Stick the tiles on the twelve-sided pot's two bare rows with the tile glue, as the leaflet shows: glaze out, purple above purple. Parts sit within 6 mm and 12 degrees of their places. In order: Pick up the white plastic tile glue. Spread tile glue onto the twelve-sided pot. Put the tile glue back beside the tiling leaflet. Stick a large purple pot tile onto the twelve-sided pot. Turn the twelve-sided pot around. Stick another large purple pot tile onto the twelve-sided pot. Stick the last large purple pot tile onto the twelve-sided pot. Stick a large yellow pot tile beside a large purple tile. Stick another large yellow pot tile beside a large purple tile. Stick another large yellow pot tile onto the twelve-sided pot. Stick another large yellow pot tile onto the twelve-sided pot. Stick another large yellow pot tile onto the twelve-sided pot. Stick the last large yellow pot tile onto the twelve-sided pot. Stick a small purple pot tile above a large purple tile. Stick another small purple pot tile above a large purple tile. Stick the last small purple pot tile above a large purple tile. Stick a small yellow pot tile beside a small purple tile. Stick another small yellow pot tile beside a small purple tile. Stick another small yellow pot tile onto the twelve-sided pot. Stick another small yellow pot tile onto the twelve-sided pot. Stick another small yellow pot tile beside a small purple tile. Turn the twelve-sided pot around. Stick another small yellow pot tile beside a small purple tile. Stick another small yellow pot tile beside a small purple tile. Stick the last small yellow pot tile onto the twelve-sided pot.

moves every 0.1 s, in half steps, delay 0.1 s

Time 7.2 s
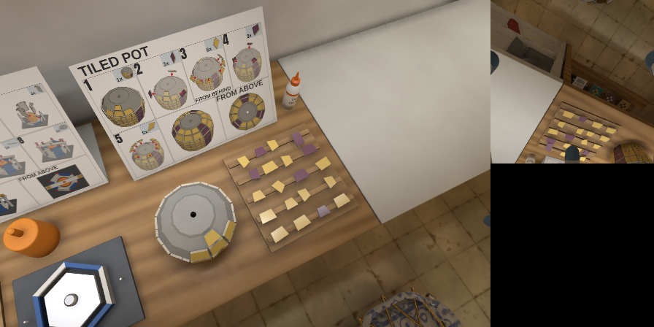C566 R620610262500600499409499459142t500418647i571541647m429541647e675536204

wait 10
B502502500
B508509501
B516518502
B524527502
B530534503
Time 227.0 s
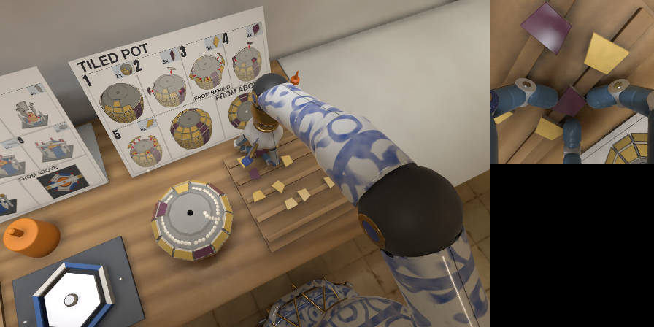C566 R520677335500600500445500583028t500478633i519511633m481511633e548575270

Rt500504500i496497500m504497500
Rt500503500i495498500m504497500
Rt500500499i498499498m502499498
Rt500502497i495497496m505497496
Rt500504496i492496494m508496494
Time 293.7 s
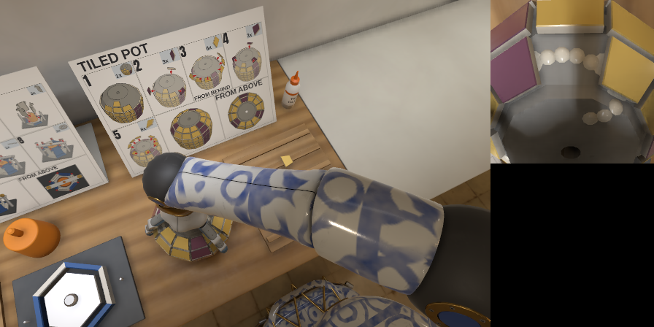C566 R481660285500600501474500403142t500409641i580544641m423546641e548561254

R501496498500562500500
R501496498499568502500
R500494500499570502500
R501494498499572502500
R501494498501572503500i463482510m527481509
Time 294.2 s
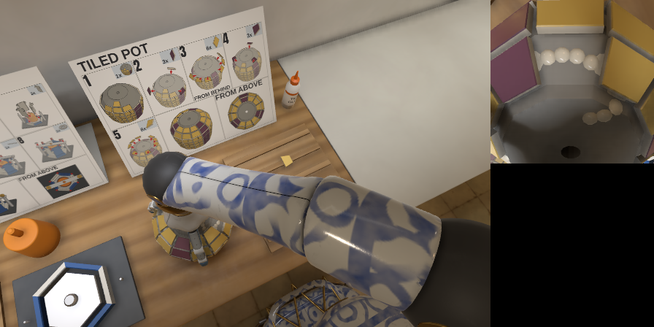C566 R482660285500600500431500428142t500409641i580544641m423546641e546560251

R501494498501572503500
R498494499501572503500
R498494499501572503500
R498494499501572503500
R500494500501572503500
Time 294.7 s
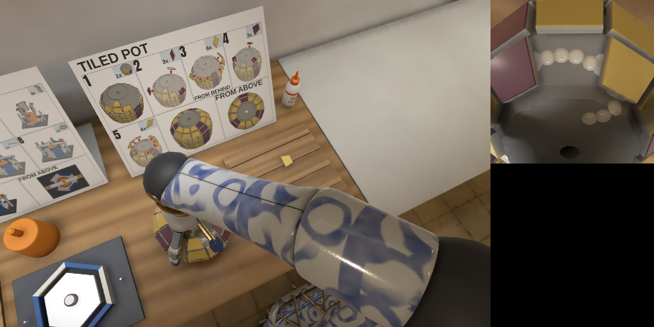C566 R482660284501600499401501489142t500408641i579544641m422545641e543559248

R498494499503570502500
R498492499503570502500
R498492499503572504500
R500492500503572502500
R500492500502570501500
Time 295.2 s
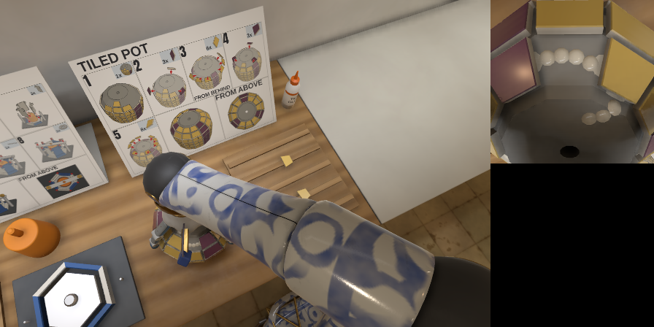C566 R482660284500600499414501551142t500408641i579544641m422544641e541559244

R500492500502568501500t501527509i464483510m527483509
R502492501503564502500
R501492498503554502500
R500494500502544501500
R500496500502534501500
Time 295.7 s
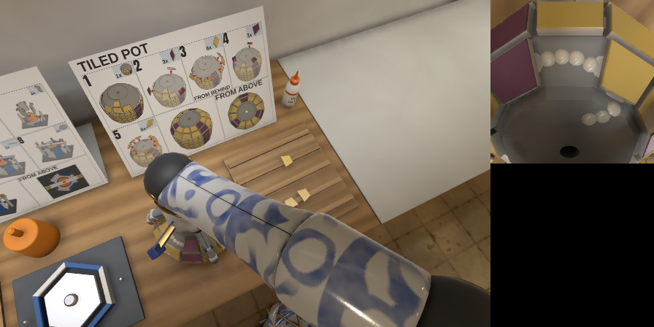C566 R482660284500600499453501588142t500408641i578545642m421544641e539559241

R500498500503522502500
R500498500502512501500
Rt501527508i466482509
hold
hold
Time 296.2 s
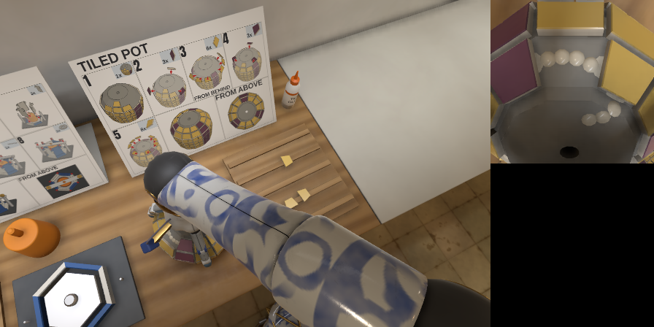C566 R482660284500600499464501593142t500408641i578545642m421544641e538559240

R500500500500500500500
hold
Ri467480509m529485509
hold
Rt500516506i481488508m517491507
Rt500503501i497498502m503498502
Rt500499500i500501500m499500500
Rt500499499i501501499m499500499
R500498500t500499499i501501499m499501499
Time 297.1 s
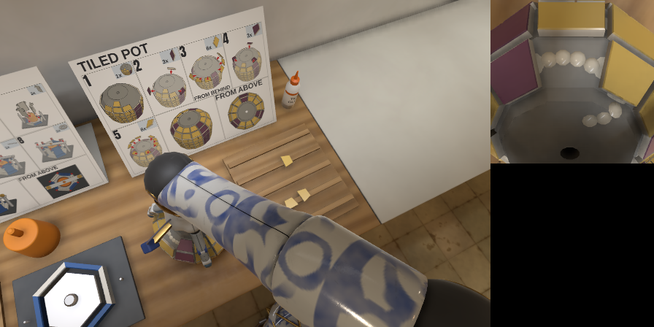C566 R482660284500600499464501593142t500406639i579547640m418545640e538559240

Rt500498498i501501498m498501498
Rt500492493i507504494m493505494
Rt500486489i513507491m487509491
Rt500486489i514507490m488508491
Rt500492494i510505493
hold
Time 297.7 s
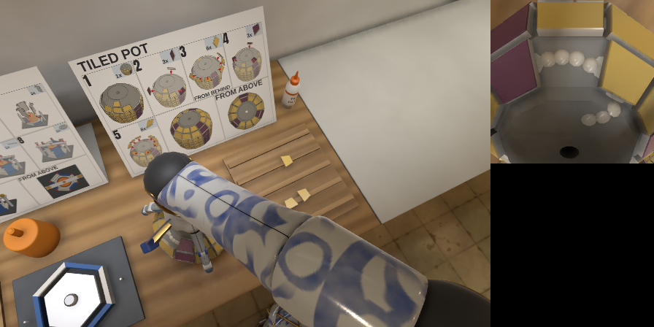C566 R482660284500600499464501593142t500394629i591553632m406553631e538559240

Rm499501499
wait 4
R500496500
R500486500502502501500
R500470500
R501452498502502501500
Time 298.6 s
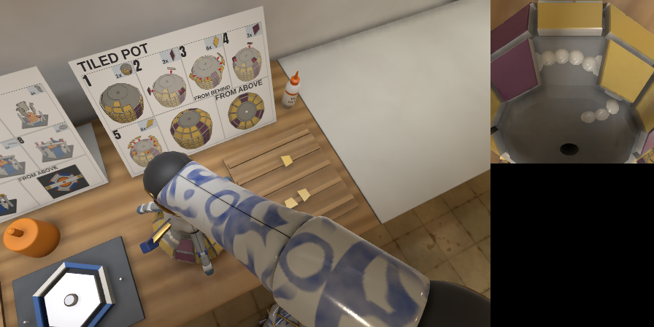C566 R482658284500600499465501594142t500391627i595555629m404555629e539558240

R500440500
R500436500
R502442501
R502456501
R500474500
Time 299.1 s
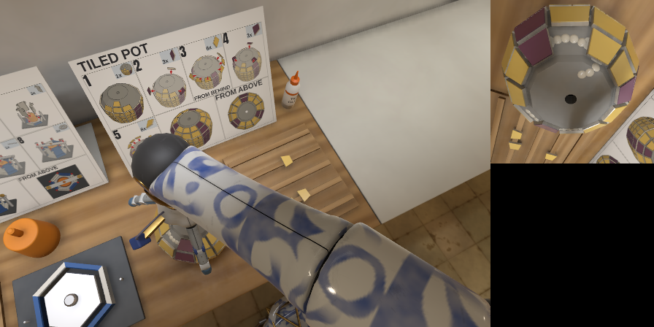C566 R482644284499600500465500594142t500391627i595555629m404555629e543554237

R500490500
hold
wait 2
Rt500502502i498499502m503499502
Rt500510509i491495508m510495508
Rt500519515i482490514m518490514
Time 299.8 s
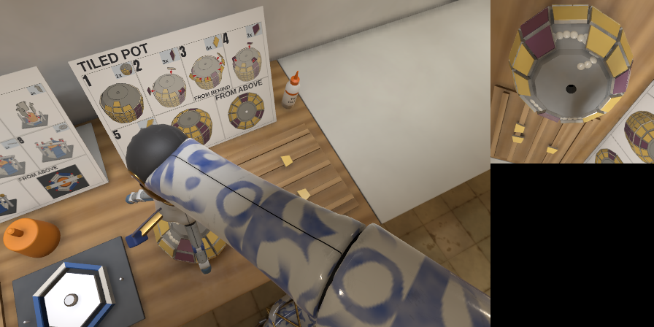C566 R482640284500600500465500594142t500391627i595555629m404555629e544553236

Rt500523516i479487515m521488515
Rt500518511i483490511m517490511
Ri490494506
hold
hold
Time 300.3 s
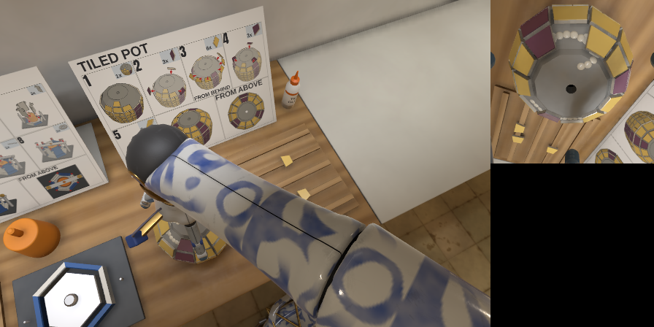C566 R482641284500600500465500594142t500417646i573542645m427542646e544553236

R508496507500498500500t500502501i497498501m503499501
R515492513500496500500t500507500i493496500m507496500
R528486523500494500500t500512500i489494500m511494500
R541482530501492498500t500511500i490494500m510494500
R553478541501488498500t500509500i490494500m510494500
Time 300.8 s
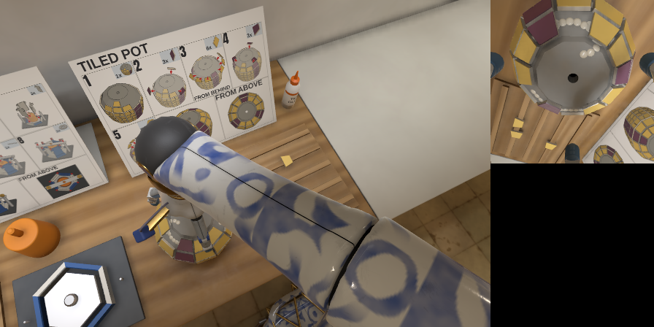C566 R484639286499600500464500593138t500422647i566538647m434538647e546552237

R562478549498486499500t500506500i490494500m510494500
R566482553498484499500t500505500i490494500m510494500
R568488554500484500500t500505500i490494500m510494500
R569494553500484500500t500507500i490494500m510494500
R570498555499484497500t500508500i490494500m510494500
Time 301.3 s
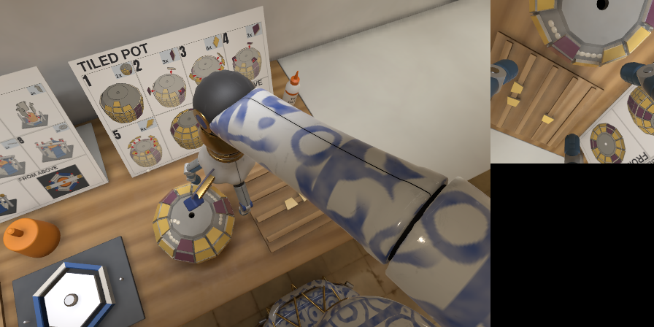C566 R502634299500600500451500587103t500436647i550528647m450529647e554549241

R570500555499486497500t500509500i490494498m510494498
R568502554500486500500t500509500i490494494m510494494
R564510550500484500500t500509500i489494490m510494490
R559524547501484498500t500509500i489494488m511494488
R551540540501484498500t500510495i490495491m510495491
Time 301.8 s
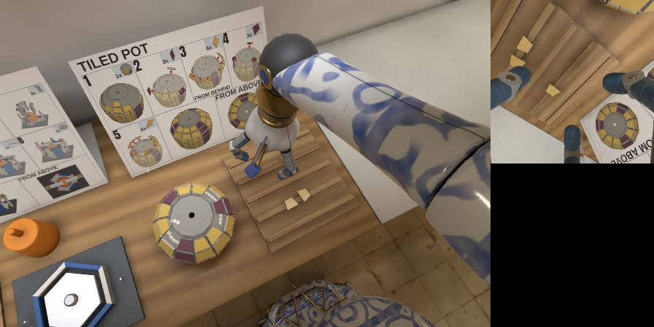C566 R520635314500600500439500579069t500449647i534519641m466519641e560549247

R545554534500484500500t500512491i492495495m509495495
R538566531500484500500t500512488i498499498m503498498
R534574529501486498500t500512490i497498500m503498500
R532576525501486498500t500510494i498499500
R532574525502486501500t500507497
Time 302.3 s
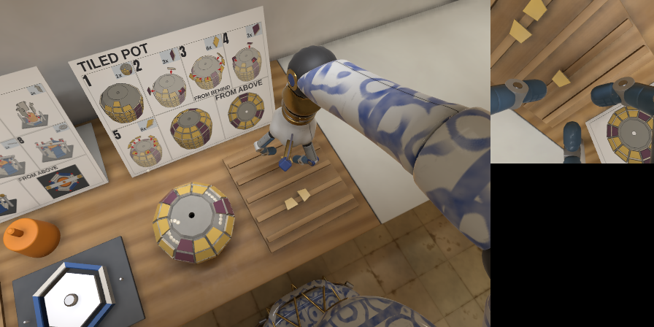C566 R532650323500600499428501569042t500467635i524514632m477513632e561554256

R528566523502486501500t500497503i497498499m503498499
R522554517500488500500t500500501i491495495m510494495
R516538512500492500500t500498499i499500500m500500499
R511524509502496501500t500505498m499501501
Ri505503503m495503503
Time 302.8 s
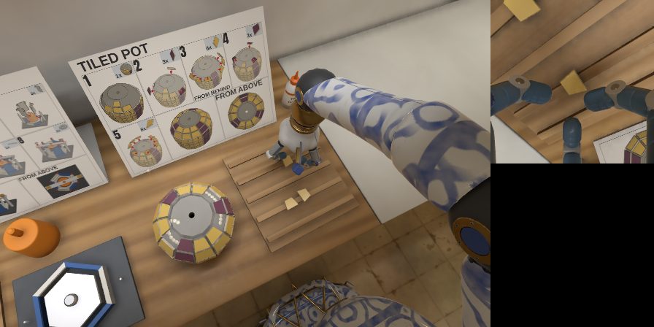C566 R538666328500600499420500561029t500471634i517510630m483509630e562560264

R502502501
hold
hold
R497508501
R497518501
R497530501
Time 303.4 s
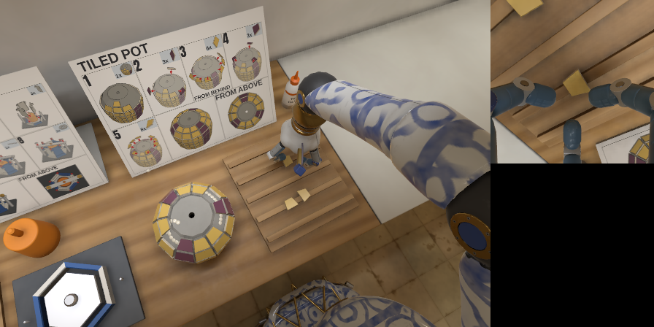C566 R539668329500600500420500560034t500475633i522513633m479512633e562561265

R500536500
R500532500
R500524500
R500514500
hold
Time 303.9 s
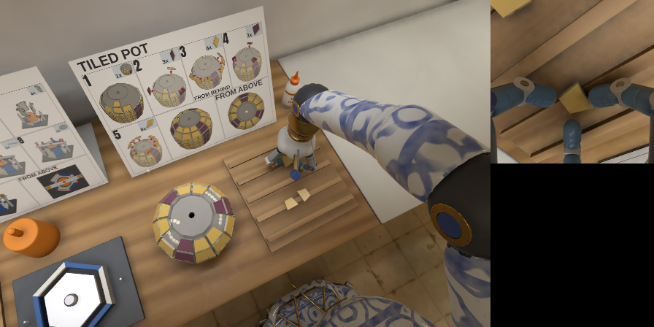C566 R539676329500600500420500560034t500475633i522513633m479512633e561565268

hold
hold
R500500500500498500500t500506500i495497500m505497500
hold
Rt500506500
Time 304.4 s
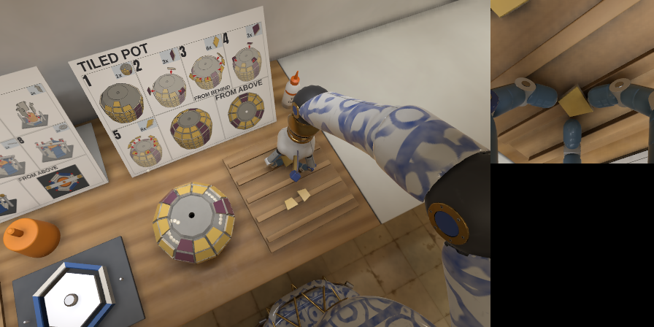C566 R539677329500600500420500560029t500478633i520512633m480511633e561565268

Rt500504499i495497499m505497499
Rt500501500i495497500m505497500
Rt500500498i498498498m503498498
Rt500502497i495497496m505497496
hold
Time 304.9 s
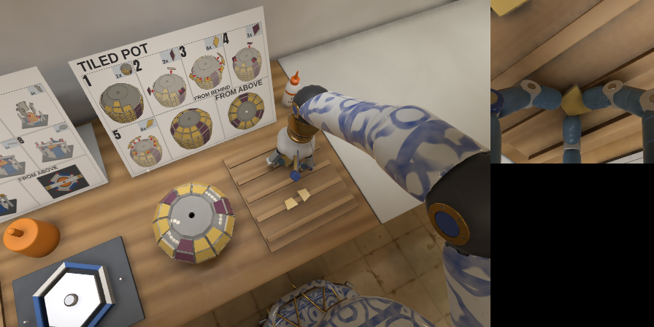C566 R539677329500600500420500560022t500480633i517509633m484509634e561565268

hold
Ri496498498
R500494500
R500484500
R496472495498508499500
R489460491496522503500
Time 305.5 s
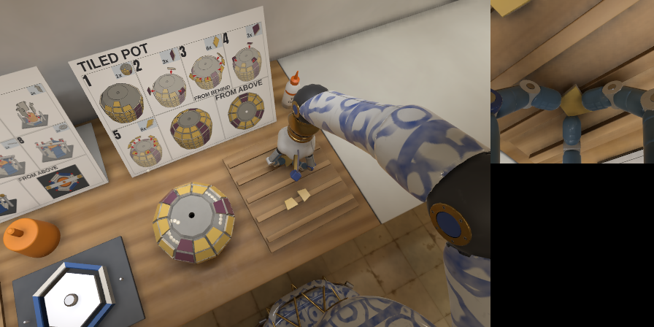C566 R539676329500600500420500560022t500480632i516509632m484509633e561564268

R477458485493540505500
R467464477490560506500
R458470469485574506500e476494482
R452472466482580504500t500504498i495497497m506496496
R452472466480582503500i494496496
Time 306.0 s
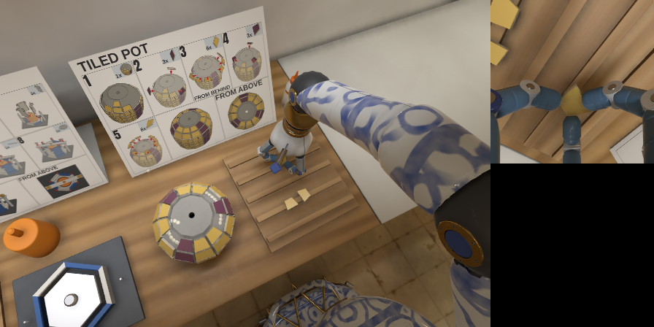C566 R531666324495600493452503588022t500480632i516509632m484509633e559561263

R452474466478582502500t500505498m507496496
R453474465477582501500
R453474465476582498500
R452472466473580494500t500505497
R452472466472580493500
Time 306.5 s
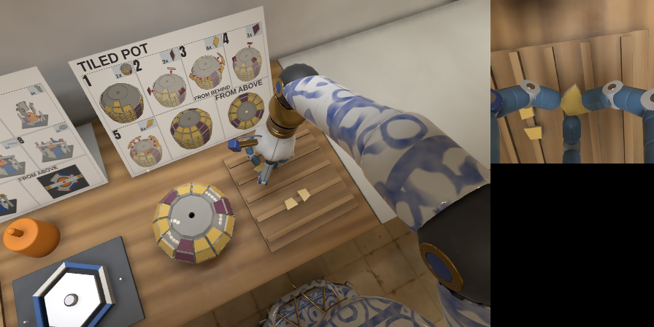C566 R518659314485597481526523594022t500480633i516509632m484509633e553560259

R452474466471580491500
R452474464469578490500
R453474465466576488500
R453474465465576485500
R454476467466574483500
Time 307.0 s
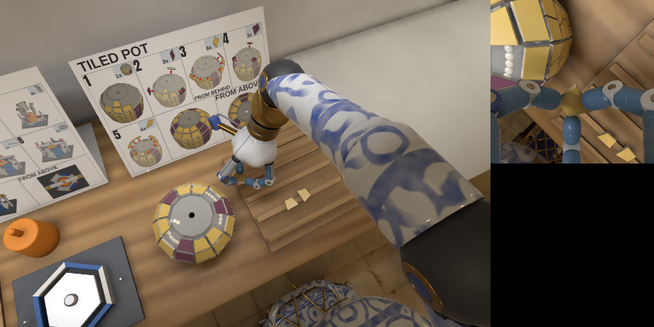C566 R505651305475591468582537543022t500480633i516509632m484509633e549561256

R454476467464570482500m506495495
R463480472469558485500
R474486481476542489500
R486490488486524492500
R495496497495510497500
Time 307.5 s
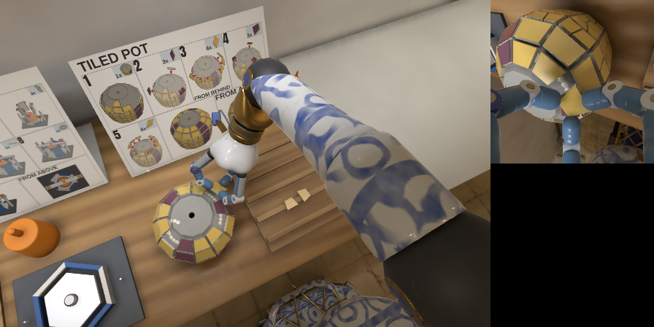C566 R494645297467585459594527481022t500480633i516509632m484509632e545562254

Rt500504497i496496497m505496496
R500500500t500503498i497497498m504496497
hold
Rt500504498
hold
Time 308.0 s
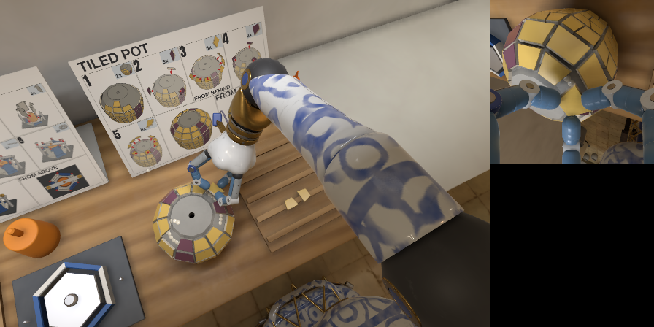C566 R493645296467585458594526476022t500479633i516509632m484508632e545562253

R499506497499502502500
R494510494499504502500
R492514493499504502500
R492518491499504502500
R493514492
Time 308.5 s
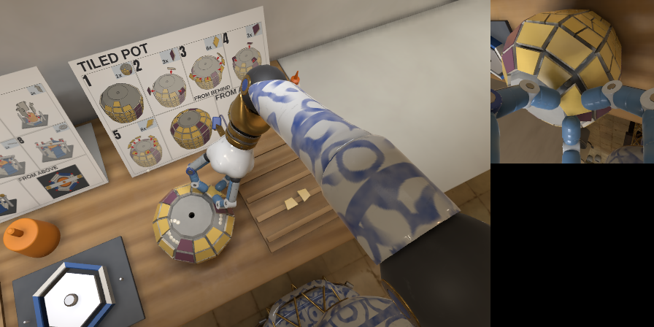C566 R492648295465584459593526474022t500479633i516509632m484508632e545562253

R496508495
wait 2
Rt500502499i498499499m502498499
Rt500501500i499500500m501500500
Rt500499500i501501500m499501500
Rt500498500i502501500m498501500
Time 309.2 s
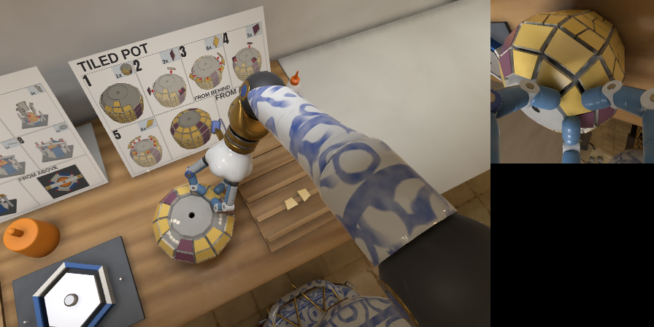C566 R491649294464584459593527473022t500479633i516509632m484508632e544562253

Rt500497500i503501500m497501500
hold
Rt500497500i502501500
Rm498501501
Rt500498501
Rm498501501
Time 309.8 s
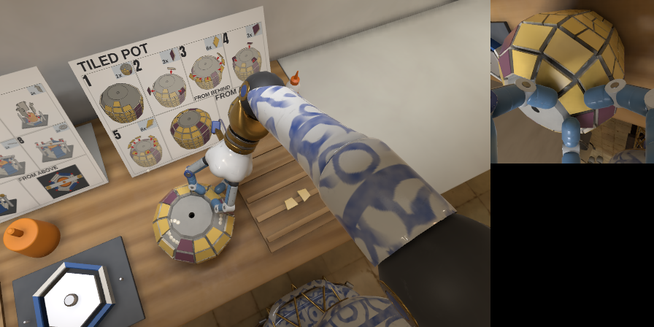C566 R491649294464584459593527473028t500476632i519510632m481509632e544562253

Rt500500501
Rm499501501
Rm499501501
R502498501
R504490505
R517488507504498497500m501500500
R537490512509496496500t500501500m500501500
R561506514518494489500t500502500i500501501
